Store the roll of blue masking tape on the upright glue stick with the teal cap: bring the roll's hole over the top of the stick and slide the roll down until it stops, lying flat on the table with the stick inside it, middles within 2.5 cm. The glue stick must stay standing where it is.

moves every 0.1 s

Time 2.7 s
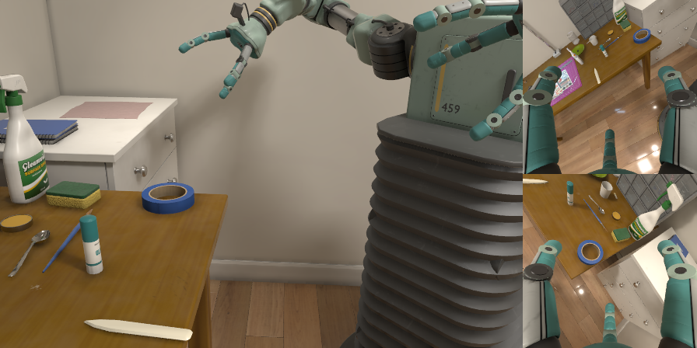C521 R474538498434566462449499586142t500418647i571541647m429541647e541502584 L557519388419555518519496598142t500582647i571459647m429459647e636528330

R501499500 L501499500
R498502497501498501500
R493506492503495501500
R486513486505490503500
R480519480508486504500
R475526474509483505500
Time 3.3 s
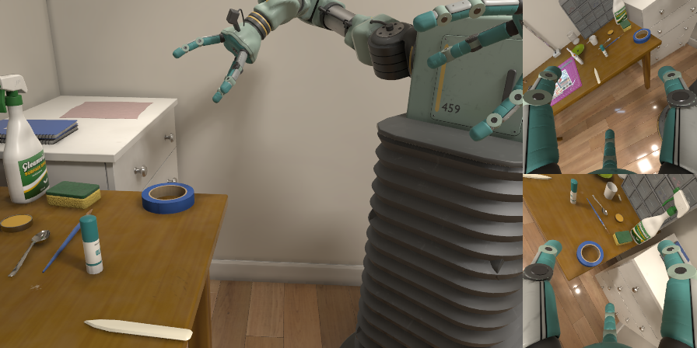C521 R470541494436566460443494582142t500418647i571541647m429541647e535503583 L557520388419555518519496598142t500582647i571459647m429459647e635528330

R471531470510482505500
R469535468511481505500
R468538468511481505500
R469540469511481506500
R471542470511481506500
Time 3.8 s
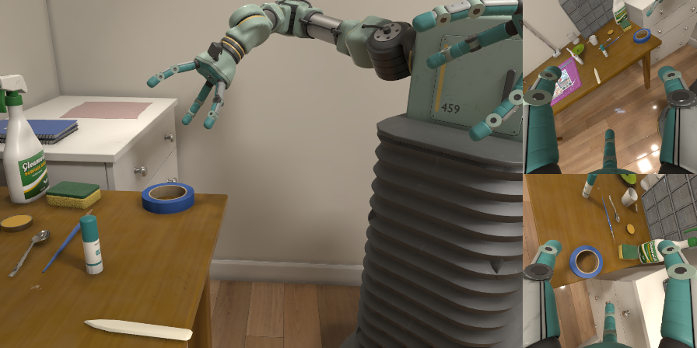C521 R458555482443568454425479563142t500418647i571541647m429541647e518511574 L557520388419555518519496598142t500582647i571459647m429459647e635528330

R473545471511481506500
R475547473510482505500
R478545477508485504500
R482541481507488503500
R487534486505492503500
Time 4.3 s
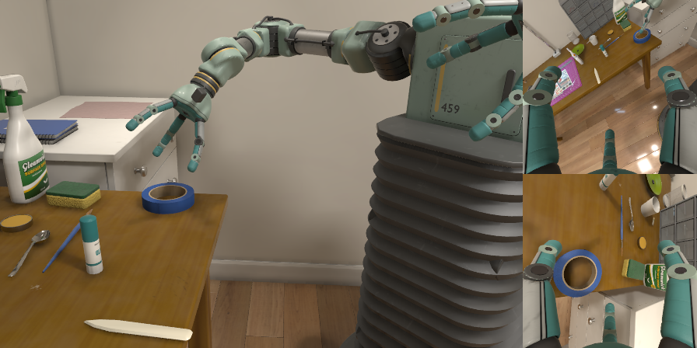C521 R449572472449570451415468542142t500418647i571541647m429541647e506525565 L557520388419555518519496598142t500582647i571459647m429459647e635528330

R491527490
R496518494501498501500
R499509497
R500502499
hold
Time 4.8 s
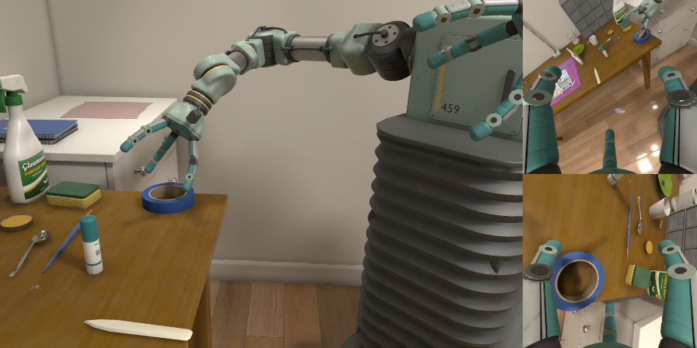C521 R446582469450571450414465536142t500418647i571541647m429541647e504529562 L557520388419555518519496598142t500582647i571459647m429459647e636528330

L502499500
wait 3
R502497500
hold
R503496500
R502497500
hold
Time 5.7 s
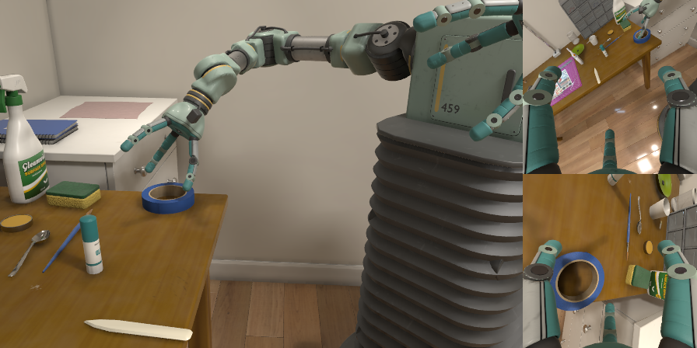C521 R446581469450571450414465536142t500418647i571541647m429541647e504529562 L557520388419555518519496598142t500582647i571459647m429459647e636528330

hold
R501507501
R501516502
R501524502
R501527501
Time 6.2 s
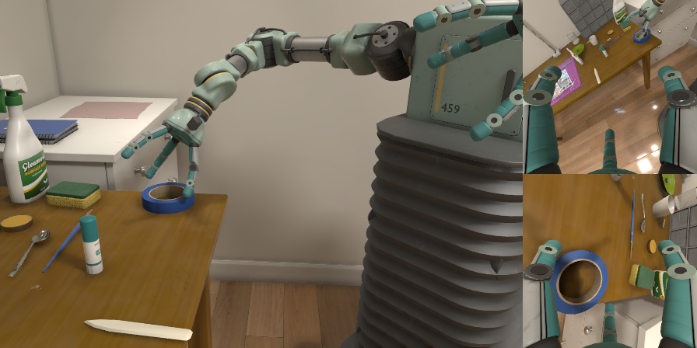C521 R446586469450571450414465536142t500418647i571541647m429541647e504530562 L557520388419555518519496598142t500582647i571459647m429459647e636528330

R501524500
R502519500
R501511500
hold
hold
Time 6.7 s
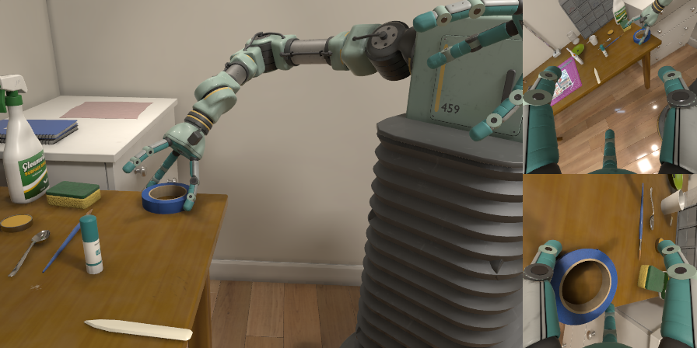C521 R446593469450571450414465536142t500418647i571541647m429541647e503533561 L557520388419555518519496598142t500582647i571459647m429459647e636528330

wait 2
Rt500508500i493496500m507496500
Rt500512500i490494500m510494500
Rt500511500i490494500m510494500
Rt500509499i491495499m509495499
Rt500501500i491495499m499501499
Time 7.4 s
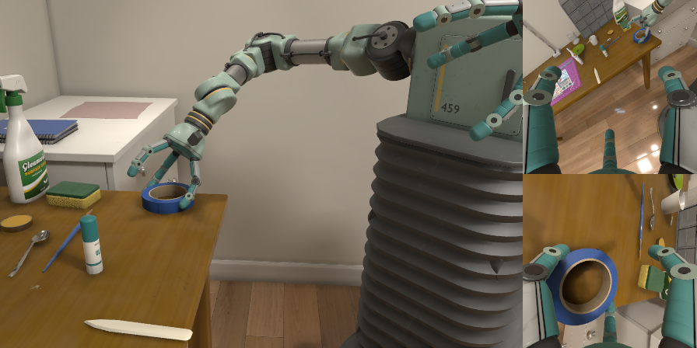C521 R446593469450571450414465536124t500429647i559534647m439536647e503533561 L557520388419555518519496598142t500582647i571459647m429459647e636528330

Rt500494500i491495500m498501500
Rt500498502i498499501m505496502
Rt500508501i492496501m515490502
Rt500516501i487493500m521487501
Rt500515501i487492500
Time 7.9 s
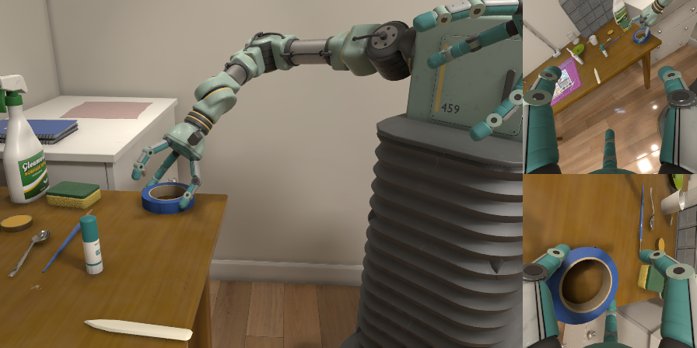C521 R446593469450571450414465536108t500431647i545526647m445536647e503533561 L557520388419555518519496598142t500582647i571459647m429459647e636528330

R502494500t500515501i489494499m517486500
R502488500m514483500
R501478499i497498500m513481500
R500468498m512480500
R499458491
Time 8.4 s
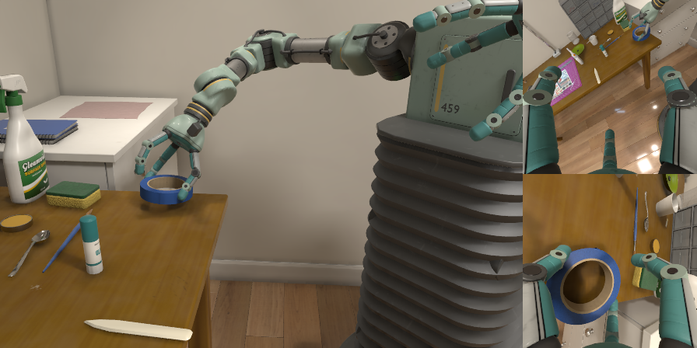C521 R446587469450571450414465536102t500431647i537522647m446538646e503531561 L557520388419555518519496598142t500582647i571459647m429459647e636528330

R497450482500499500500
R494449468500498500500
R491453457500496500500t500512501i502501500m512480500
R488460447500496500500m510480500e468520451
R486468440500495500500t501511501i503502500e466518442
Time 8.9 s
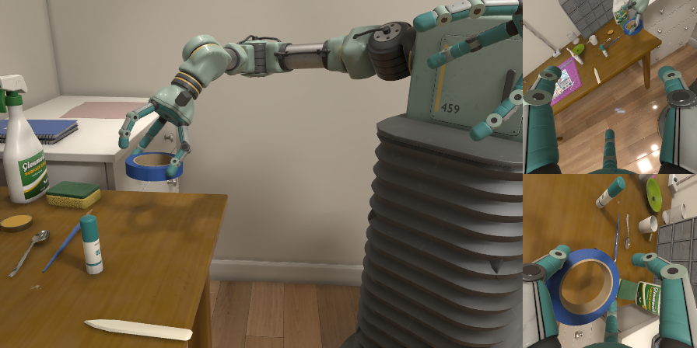C521 R442569455452571448412465533104t500431646i538522647m444536646e497536552 L557520388419555518519496598142t500582647i571459647m429459647e636528330

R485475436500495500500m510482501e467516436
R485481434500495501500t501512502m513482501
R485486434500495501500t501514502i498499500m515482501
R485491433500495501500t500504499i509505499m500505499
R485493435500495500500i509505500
